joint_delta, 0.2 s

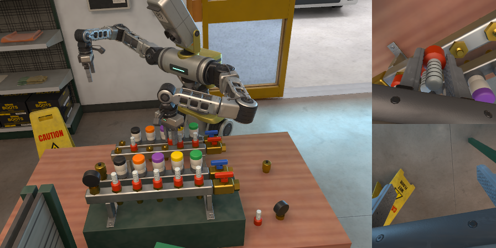R joints 17 104 1 108 -71 102 -121, 321 -440 1098, 0 0 -100, 65 76 0, 110. L joints 88 54 -74 111 -86 104 59, 409 227 1025, 0 0 -100, 2 -100 0, 28. Torso joints 413. Base. Camera 1109 989 1759, -61 -58 -54, -67 74 -5

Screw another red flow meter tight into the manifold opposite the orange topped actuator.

R499501501499501501500500 L509400479440485491614472 B500500500
